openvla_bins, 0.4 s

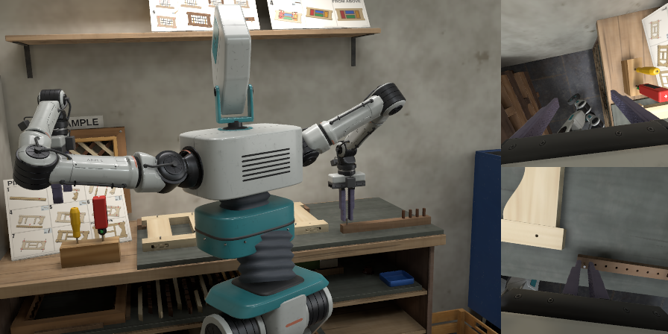R 359 187 1851, 4 98 19, 97 -8 21, 18. L -528 73 1398, 4 98 19, -17 -18 97, 128. Base. Camera 620, -4 -98 -19

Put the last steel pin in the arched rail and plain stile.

128 128 128 128 128 129 0 128 128 128 128 128 128 255 128 128 128
